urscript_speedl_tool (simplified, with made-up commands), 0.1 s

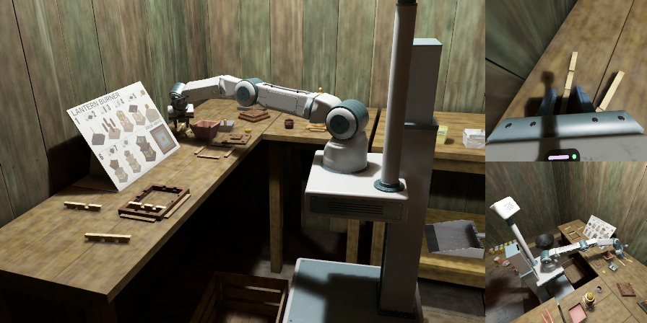R -302 613 1938, -11 80 59, 98 0 18, 40. Base. Camera 637, -1 38 92, 100 4 0

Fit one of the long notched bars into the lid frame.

speedl(in_tool([0.000, 0.000, 0.000, 0.00, 0.00, 0.00]), a=5)
rq_move(162)
set_base([0.000, 0.000, 0.00])
